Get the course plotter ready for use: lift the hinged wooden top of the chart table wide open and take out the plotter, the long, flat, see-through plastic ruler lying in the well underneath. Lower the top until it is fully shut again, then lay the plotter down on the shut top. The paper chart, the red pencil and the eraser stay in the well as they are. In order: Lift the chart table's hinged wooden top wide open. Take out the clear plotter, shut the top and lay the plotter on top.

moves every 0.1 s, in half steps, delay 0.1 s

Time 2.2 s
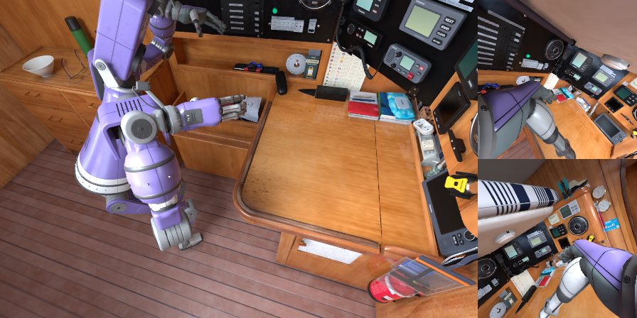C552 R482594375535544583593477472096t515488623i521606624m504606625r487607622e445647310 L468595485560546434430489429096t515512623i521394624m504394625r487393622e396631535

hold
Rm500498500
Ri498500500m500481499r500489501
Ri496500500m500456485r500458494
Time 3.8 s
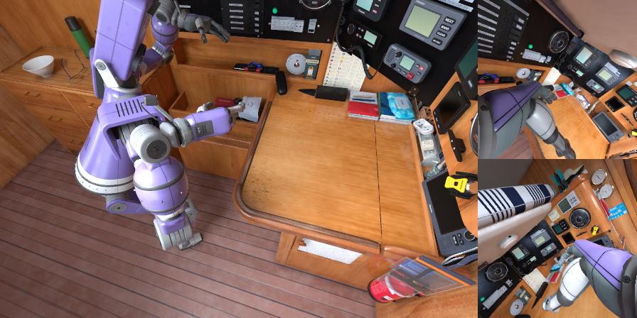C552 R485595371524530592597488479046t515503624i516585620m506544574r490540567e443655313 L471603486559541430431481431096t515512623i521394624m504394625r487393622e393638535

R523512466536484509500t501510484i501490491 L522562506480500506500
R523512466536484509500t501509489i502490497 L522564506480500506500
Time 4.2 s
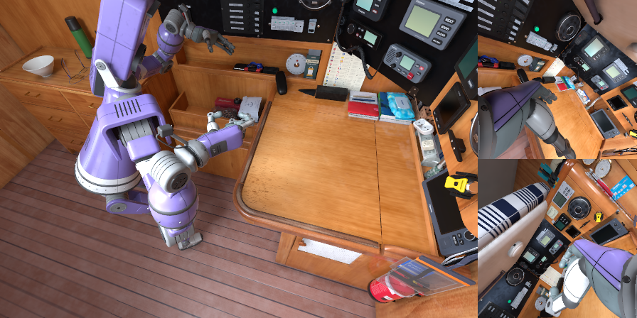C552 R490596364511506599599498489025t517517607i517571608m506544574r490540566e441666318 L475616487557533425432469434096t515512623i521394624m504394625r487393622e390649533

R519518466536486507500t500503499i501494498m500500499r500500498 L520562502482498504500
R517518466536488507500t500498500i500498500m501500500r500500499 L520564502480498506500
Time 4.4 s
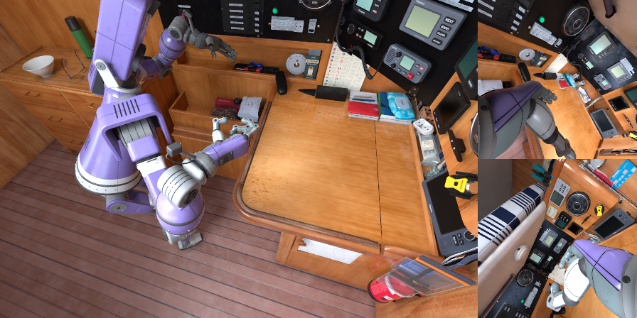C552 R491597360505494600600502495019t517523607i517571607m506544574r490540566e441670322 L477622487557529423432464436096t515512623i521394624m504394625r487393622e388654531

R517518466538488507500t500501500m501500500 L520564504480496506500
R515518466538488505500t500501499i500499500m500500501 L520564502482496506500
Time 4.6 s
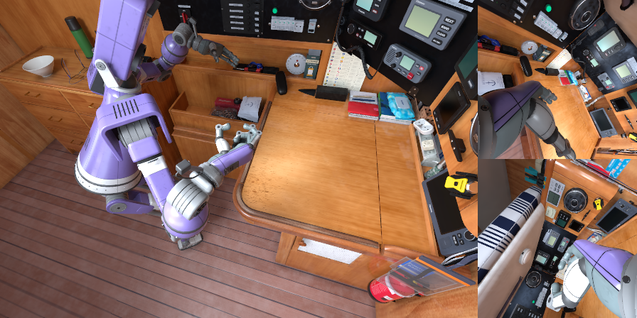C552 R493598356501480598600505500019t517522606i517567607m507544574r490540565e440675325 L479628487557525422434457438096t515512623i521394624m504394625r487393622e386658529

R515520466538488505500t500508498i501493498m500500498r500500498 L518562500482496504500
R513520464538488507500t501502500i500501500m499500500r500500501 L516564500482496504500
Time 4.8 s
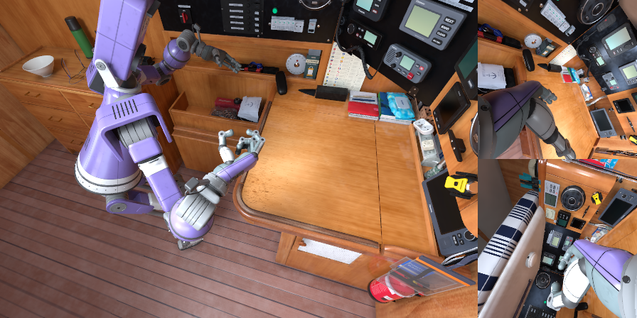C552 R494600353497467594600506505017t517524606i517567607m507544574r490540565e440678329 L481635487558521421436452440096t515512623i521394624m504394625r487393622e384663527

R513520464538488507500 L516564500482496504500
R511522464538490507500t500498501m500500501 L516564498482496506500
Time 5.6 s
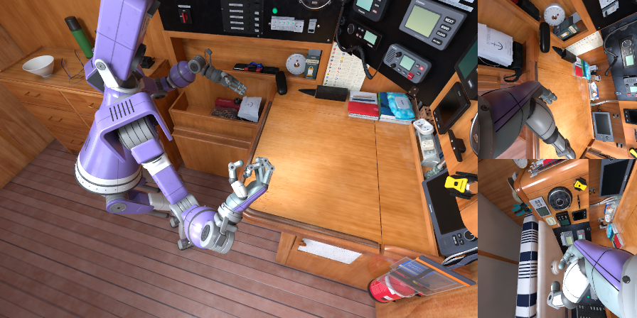C552 R499607336490422562596508525016t517525606i517569607m506543574r490540566e440688344 L488661486563505422443434450096t515512623i521394624m504394625r487393622e378678517

R509524460538490509500 L512564492484492506500
R509526458538490509500 L510566492484492506500
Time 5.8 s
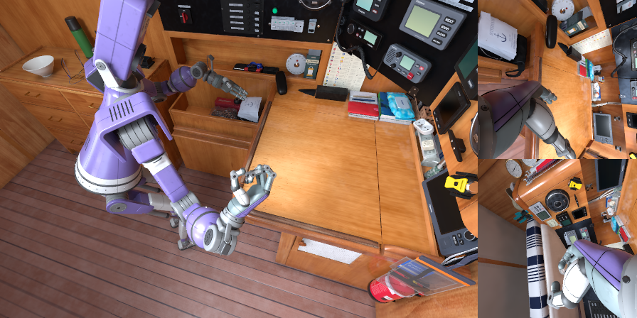C552 R500609331491414550595508530016t517525606i517569607m506543574r490540566e439690348 L489667485565501424446430453096t515512623i521394624m504394625r487393622e377681513

R507524458538492507500 L508564492484492504500
R507524458538492509500 L508564492484492504500
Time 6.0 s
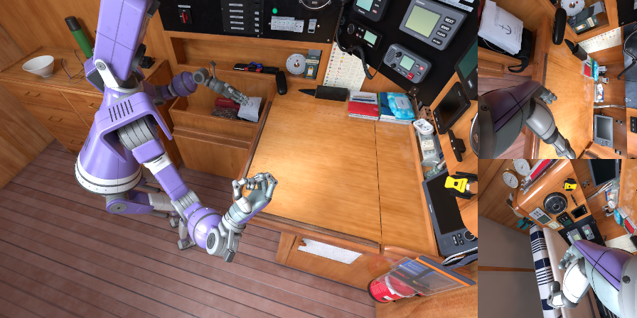C552 R501612326492408538594506534016t517525606i517569607m506543574r490540566e439691350 L490674485566498425449426456096t515512623i521394624m504394625r487393622e375684510

R507524458538492509500 L506566490482490506500e487520472
R509526458538490509500 L506566490482490506500e489520472
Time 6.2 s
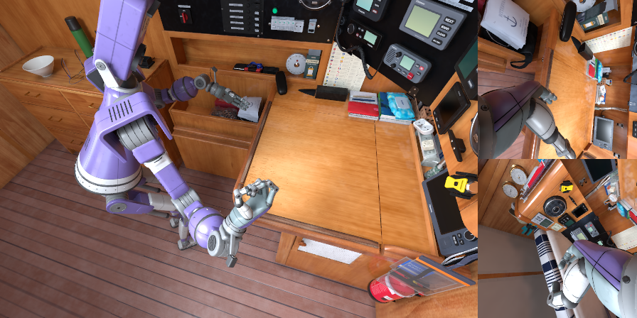C552 R502614321495403524593504537016t517525606i517569607m506543574r490540566e439692353 L491680484569495428451423459096t515512623i521394624m504394625r487393622e374686507

R509526458538490509500 L504564490484490506500
R511526458538490509500 L504564488484490506500
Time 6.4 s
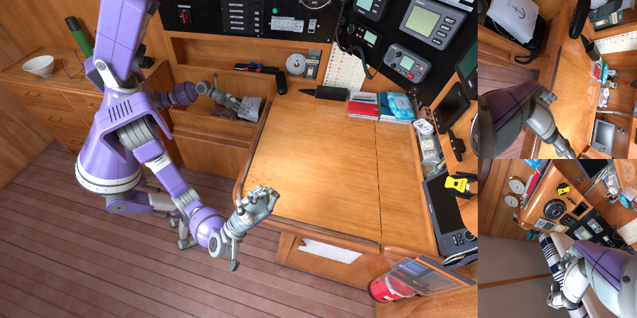C552 R503617317497401511591502541016t517525606i517569607m506543574r490540566e438693355 L492687483571492430454419463096t515512623i521394624m504394625r487393622e373688504

R511526458538490509500 L504564488484490506500
R511526460538490509500 L504562486484490504500
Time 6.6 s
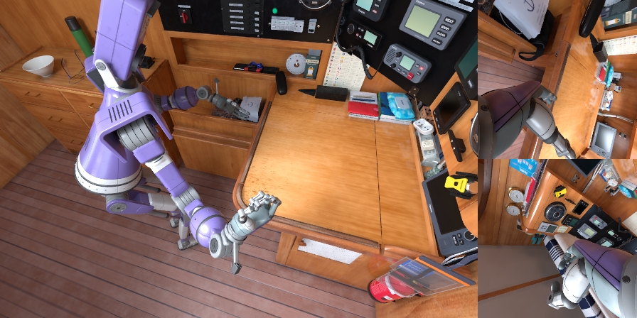C552 R504619312500400497590499545016t517525606i517569607m506543574r490540566e438694357 L492693482574489434457416466096t515512623i521394624m504394625r487393622e372691500

R511526460538490511500 L504562486482488506500
R513526462538490511500 L504562486482488506500
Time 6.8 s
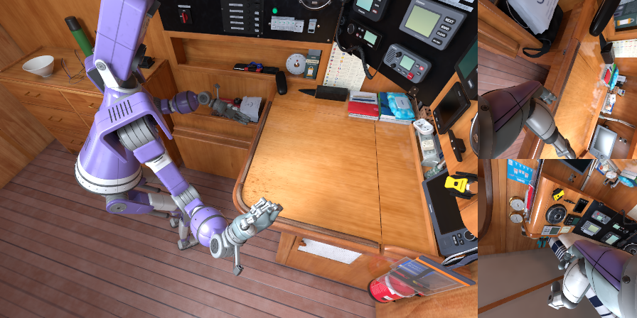C552 R505622307504401483588496548016t517525606i517569607m506543574r490540566e437695359 L493700480576487437460414469096t515512623i521394624m504394625r487393622e372692497

R515528462538490509500 L508558484484488506500
R517528464538490509500 L512556484484488504500
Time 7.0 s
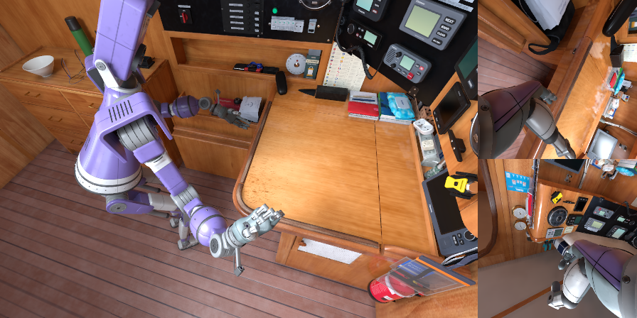C552 R507625302509405471586493550016t517525606i517569607m506543574r490540566e436695360 L493706479579484441463411473096t515512623i521394624m504394625r487393622e371694492

R517528464538490509500 L514554482484488504500
R517526466538490507500 L512550482484488506500
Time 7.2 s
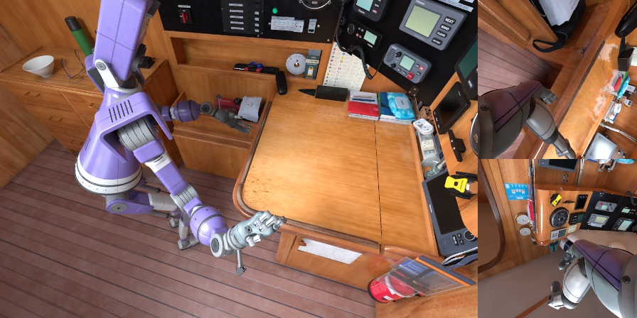C552 R509628298513410458585488552016t517525606i517569607m506543574r490540566e435696360 L495712477582482446465409477096t515512623i521394624m504394625r487393622e372696488

R519528466540490507500 L524540482488490504500
R523530466540492507500 L544524481e544500483
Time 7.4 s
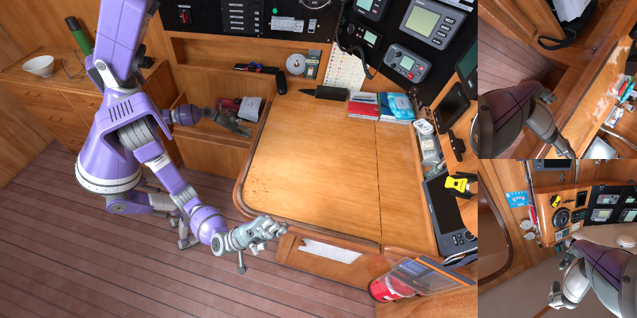C552 R511631294517417447583483553016t517525606i517569607m506543574r490540566e435696361 L496717476585481450468407481096t515512623i521394624m504394625r487393622e373697485

R523530468538492507500 L554510479e552492503
R525528472538490507500 L550504483e548488515
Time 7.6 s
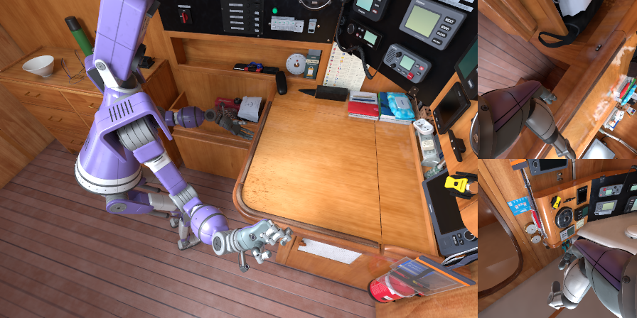C552 R514635290520426436582478553016t517525606i517569607m506543574r490540566e434696360 L501718474585480451468407482096t515512623i521394624m504394625r487393622e377697482

R518522478530492505500 L532502491e532490513
L516498498e516494506
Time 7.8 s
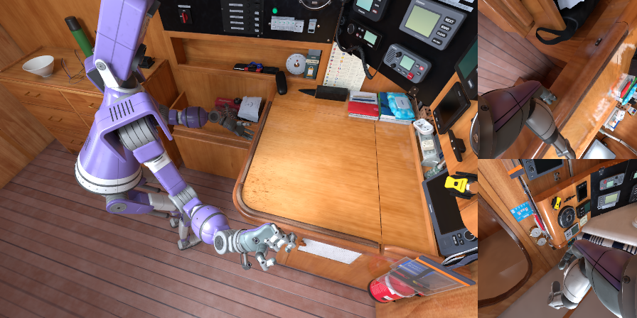C552 R516638287525435428581473552016t517525606i517569607m506543574r490540566e434696360 L505720472585481452469407481096t515512623i521395624m503397625r487393622e382696484

Le510498500
Lm501496501
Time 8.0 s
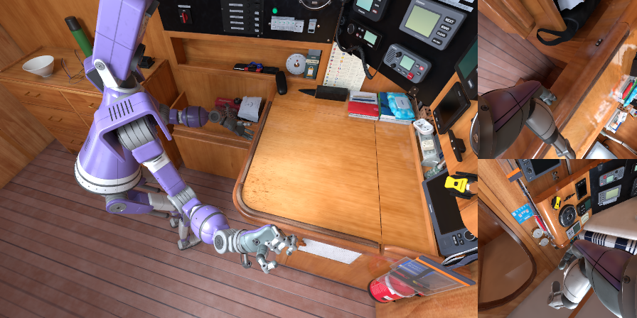C552 R516639286525438426580471552016t517525606i517569607m506543574r490540566e433696359 L506720472586482452470407481096t515512623i520395624m503397625r487393622e383696485

Lm502494500
Li501498499m502493500
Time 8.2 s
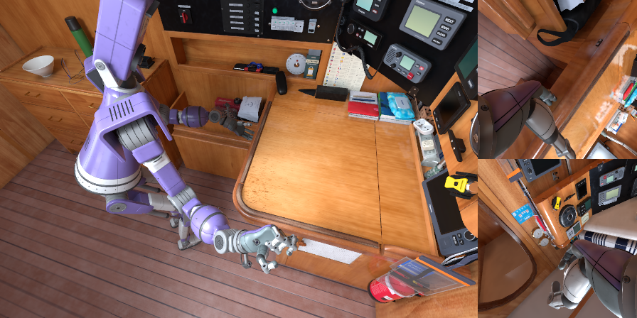C552 R516639286525438426580471552016t517525606i517569607m506543574r490540566e433696359 L506720473586483452471406481096t515512623i520396625m503398625r487393622e383696485

R504502500 Lm502492500
R506502500
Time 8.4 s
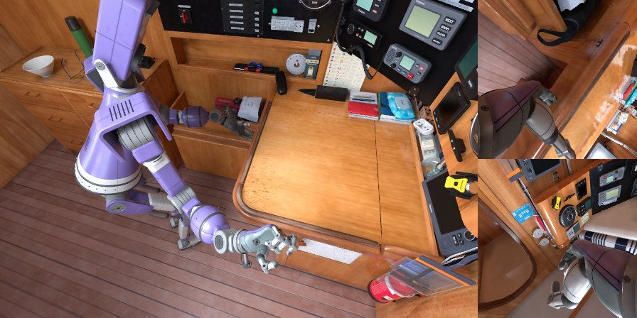C552 R516639286525438426580471552016t517525606i517569607m506543574r490540566e433696359 L506720473586483452471406481096t515512623i520395624m503398625r487393622e383696484

Li502498500m503491500
hold
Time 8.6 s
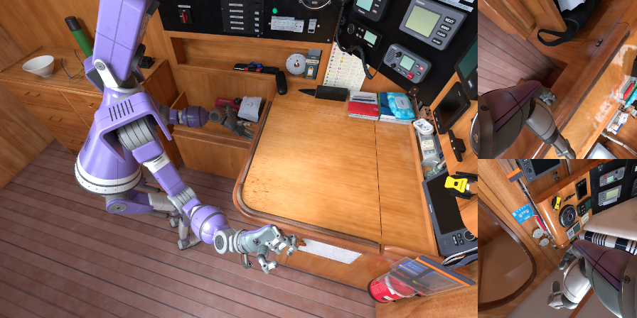C552 R517639286525438426580471552016t517525606i517569607m506543574r490540566e433696359 L506720473586483452471406481096t515512623i520395624m503397625r487393622e383696484

Lm503489499
L512494494i500501500
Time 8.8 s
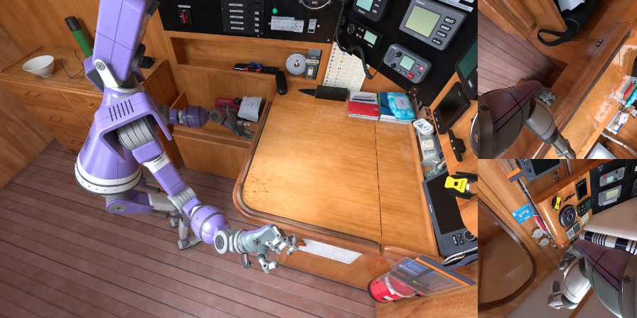C552 R517639286525438426580471552016t517525606i517569607m506543574r490540566e433696359 L506720472586483452471406481096t515512623i522393624m503398626r487393622e383696484

R506504496504500500500 L510488494m503488499
R514516488518496502500 L506468496i499501501m503487499
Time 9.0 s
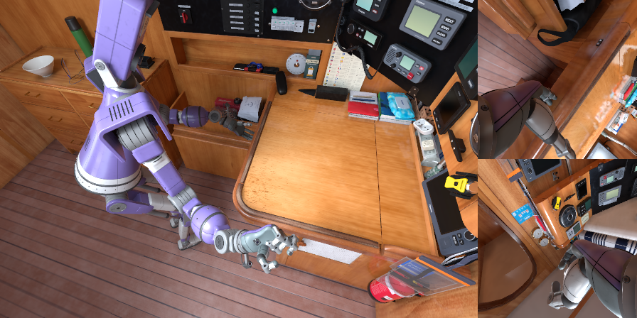C552 R517639286525438426580471552016t517525606i517569607m506543574r490540566e433696359 L506720472586483452471406481096t515512623i522393624m504397626r487393622e383696484

R524528480532492505500 L502446498498500492500
R530534475538492505500 L500426500498500488500m504493499
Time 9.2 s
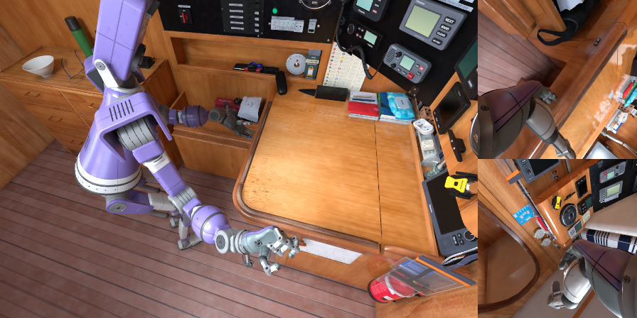C552 R518641284527444422580468551016t517525606i517569607m506543574r490540566e434696359 L505716472586483452471406481096t515512623i522394624m503387625r487393622e383696484

R530534477540492505500 L500414500498500486500
R530532479540492505500 L502396502498500484500i501511505m502505501e498498508
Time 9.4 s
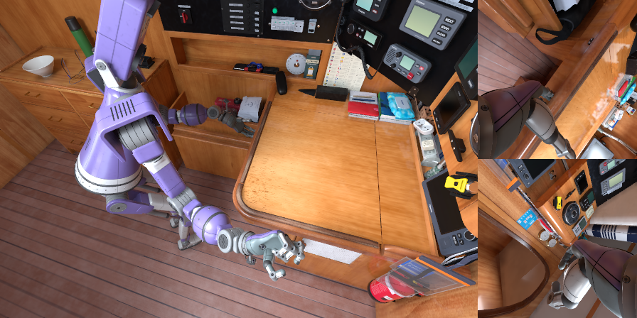C552 R522645281530456416579462548016t517525606i517569607m506543574r490540566e433695357 L505711472586482452470406482096t515512623i519380617m506382623r487391621e382696484

R528530479540492505500 L506376502498500482500i502518508m501510502e508494508
R530534483540494503500 L510370500498500482500i503521510m501512503r501505502e518494506
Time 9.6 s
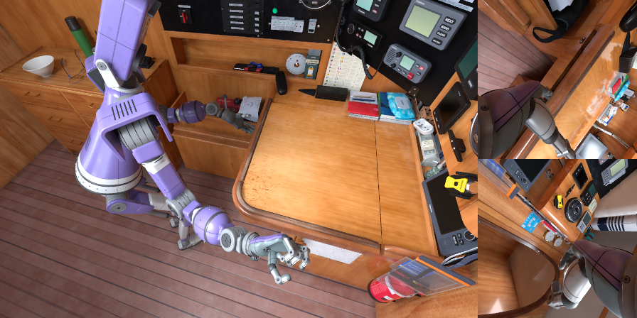C552 R525649279534469411578457545016t517525606i517569607m506543574r490540566e432695354 L504702472585479452468407483096t515512623i518379616m505380623r486390620e381696484

R532536487540494503500 L516370496498498482500i503524510m501514503e528492507
R532536489540494503500 L522372494498498482500i504526510m501515503r502505501e534484523
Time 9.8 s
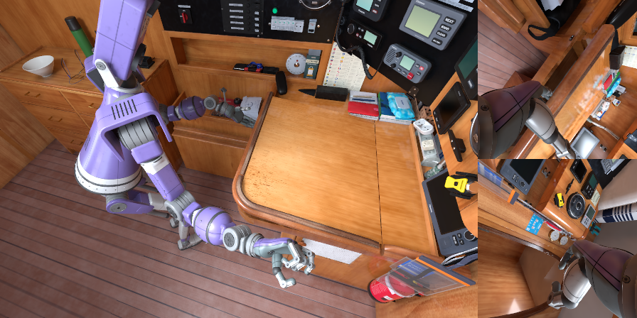C552 R528653277536482408578452540016t517525606i517569607m506543574r490540566e433694351 L505691473585476452465408484096t515512623i518381618m505383623r486391621e382696485

R532534489540494503500 L526370492500500480500i504528510m501515503r502504501e544480523
R534534491540494503500 L530372489498502478500i504529509m501515503e554480513
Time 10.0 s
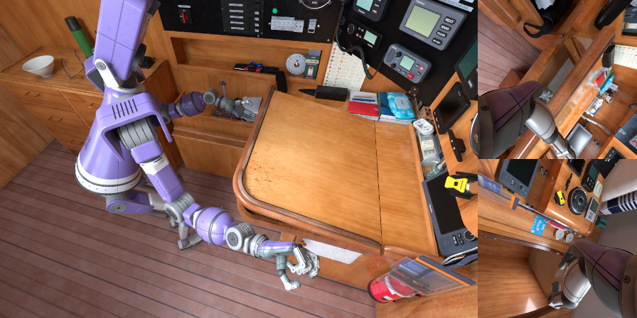C552 R532657276538495408578447535016t517525606i517569607m506543574r490540566e433693349 L506680472584474453463408484096t515512623i518385620m505387624r487394622e385695487

R534538493542494505500 L534376487498502480500i504528508m501514502r500500501e560482501
R532534497542494505500 L538376483498502480500i504526507m501512502r499498500e568478497
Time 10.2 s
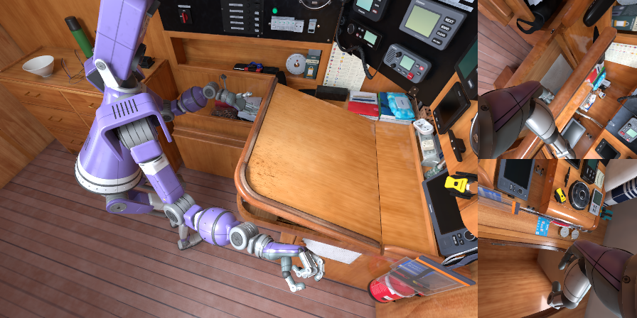C552 R535661276540509409578444528016t517525606i517569607m506543574r490540566e434691346 L509669472583470453460410485096t515512623i519391623m505393625r488395622e390693488

R532534499540494505500 L542378481498500480500i505525506m500509501r499498499e572472495
R532536501540494503500 L546382481498502480500
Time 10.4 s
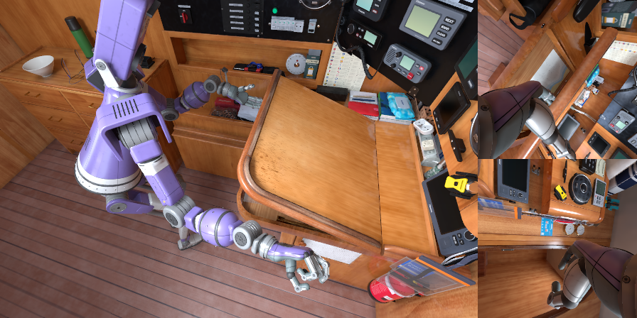C552 R539665276541523412578441521016t517525606i517569607m506543574r490540566e435689342 L512658471582467454457411486096t515512623i520395624m505398626r488394622e396691488

R532534501540494503500 L548388479496502480500m499503501
R534534505540494505500 L552392479496502482500i503519504m499500500
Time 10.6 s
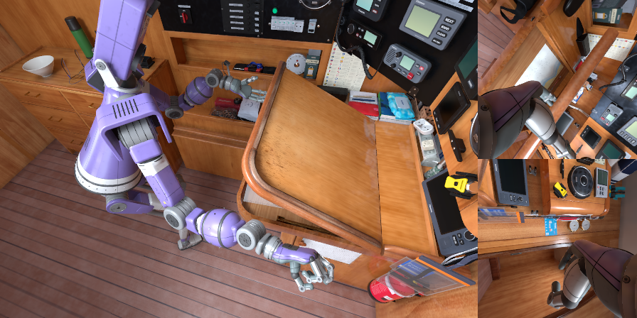C552 R542669276543536417578440514016t517525606i517569607m506543574r490540566e436687340 L516648470581464454453413486096t515512623i521398625m505401626r487393622e403687488

R534532505540494505500 L556390477498502482500i503517504m499498500
R532534507540494503500 L560394477498502482500i502516503m500495499e574446489
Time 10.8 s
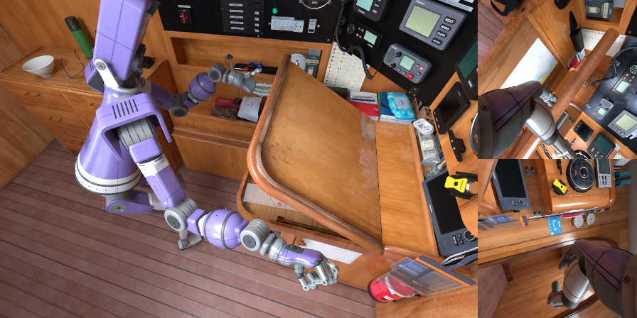C552 R546673277544548424579440507016t517525606i517569607m506543574r490540566e438685338 L521638468580461455451414488096t515512623i522399626m504401626r487393621e410684487

R530534509540494503500 L560398477498500482500i502513503m500494499e568442495
R530532511540494503500 L562400475498500482500i502510502m500495499e564432507
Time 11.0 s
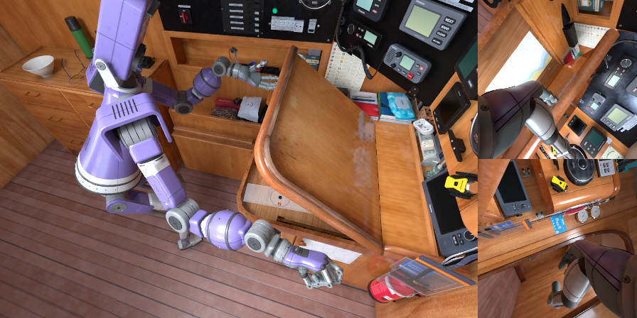C552 R549677279544559433580440500016t517525606i517569607m506543574r490540566e441683336 L527629466578457455447416488096t515512623i522403627m504398626r487393621e418678486

R528532511540494505500 L566400473496502482500i502507502e560420517
R526530512538494505500 L568406475496502484500i501506502e556412521
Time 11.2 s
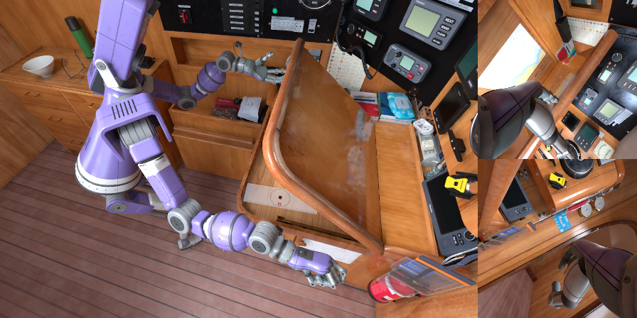C552 R552680280545568443581441493016t517525606i517569607m506543574r490540566e443681334 L533620464577454456444418489096t515512623i522402627m504395625r487393621e424672486

R524530514538494503500 L572410473498502484500i501505501e554406517
R522528514536494503500e516476484 L574416473498502486500i500504501e550398511
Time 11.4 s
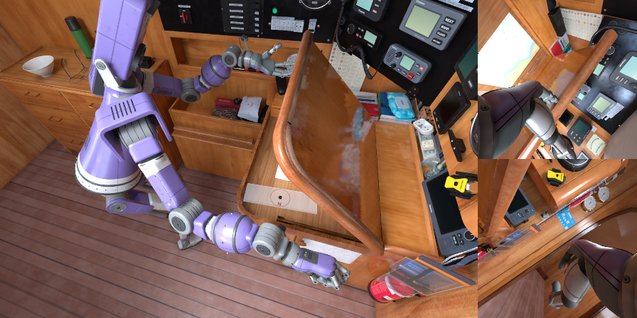C552 R555684282545576453582444488016t517525606i517569607m506543574r490540566e445678332 L539612462575451456441420490096t515512623i523400626m504394625r487393621e430663489

R522526514534494503500e518476484 L577418471498502486500i500504501e548386505
R520524514530496503500e518478490 L579424471498500486500i500504501e544380495
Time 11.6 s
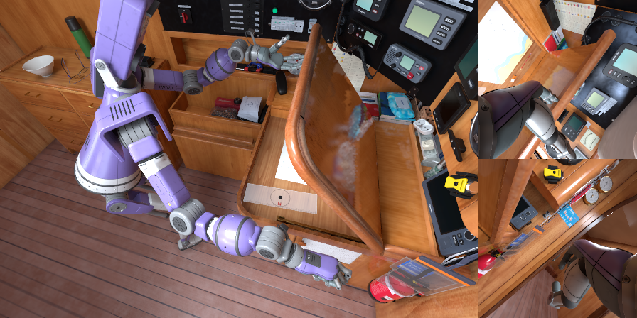C552 R557687284545582465583447482016t517525606i517569607m506543574r490540566e447676331 L547604460573448456438422491096t515512623i522399626m504394625r487393621e435653490

R518526514528496503500e518484496 L579432471498500486500i500504501e540378479
R514520512526496502500 L566444475498502490500i500503501e531394467
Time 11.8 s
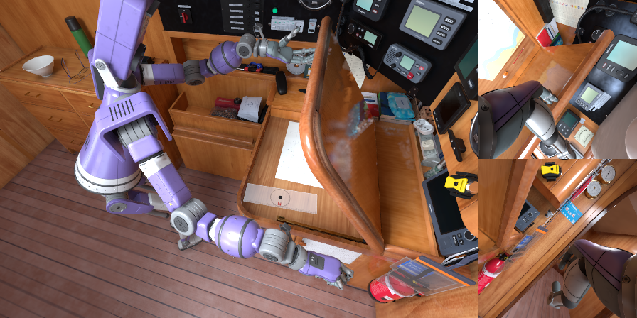C552 R559689286544586474584450478016t517525606i517569607m506543574r490540566e449674330 L554597457571444457435424491096t515512623i522398626m504394625r487393621e439641490

R512518512522496502500 L548460481498502492500i500503501e521418466
R506510508514498502500 L526478490i499502501e510456476
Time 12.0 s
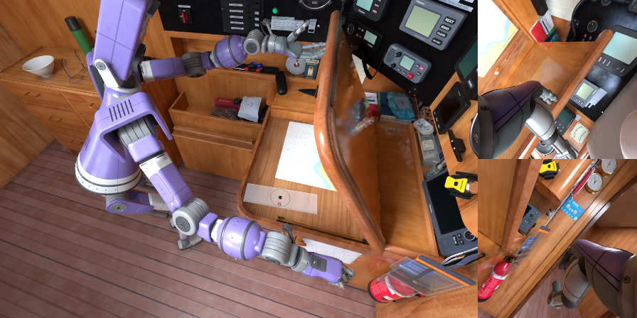C552 R560691288544588483585453475016t517525606i517569607m506543574r490540566e451672329 L560592455569442457434426492096t515512623i522397625m504394625r487393621e442630487

L512488494e504480488
Li500502501
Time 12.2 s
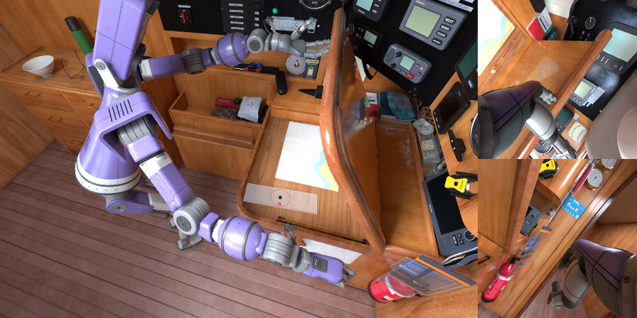C552 R561692289543589487585455473016t517525606i517569607m506543574r490540566e452671329 L562590455569442457433426492096t515512623i521397625m504394625r487393621e444625485

L502496494500500496500
R502500498 Li501500500
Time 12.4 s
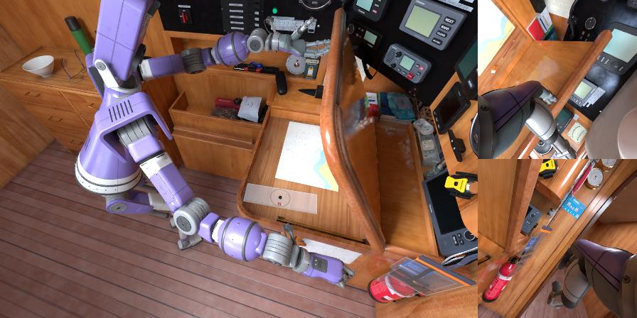C552 R561692289543589487585455473016t517525606i517569607m506543574r490540566e452671329 L563590455569442457433426492096t515512623i521397625m504394625r487393621e444624485

L502498494i501500500
hold
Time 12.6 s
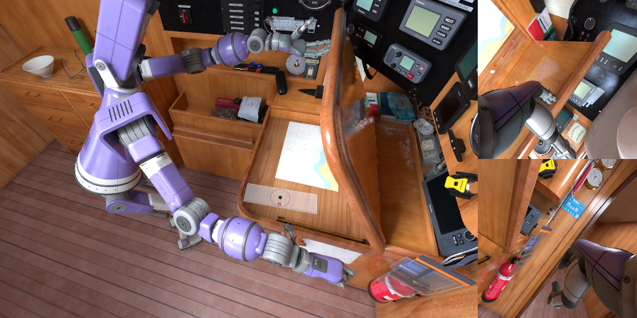C552 R561692289543589487585455473016t517525606i517569607m506543574r490540566e452671329 L563590455569442458433426492096t515512623i521396625m504394625r487393621e444624484

L502498496i501500500
hold
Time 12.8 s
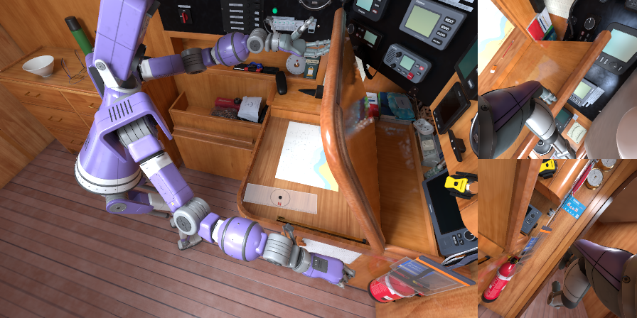C552 R561692289543589486585455473016t517525606i517569607m506543574r490540566e452671329 L562590455569442458433426492096t515512623i521396625m504394625r487393621e444624484

Li501500500
R500504498
